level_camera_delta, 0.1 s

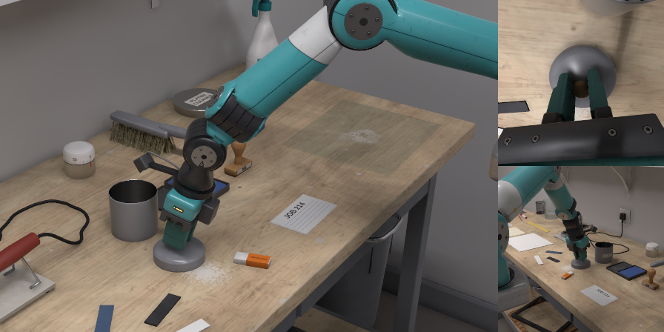R -101 759 1186, -25 96 10, 35 0 94, 20. Camera 1683, 1 47 89, 100 -3 0

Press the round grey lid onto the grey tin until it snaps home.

R500490500500500500481
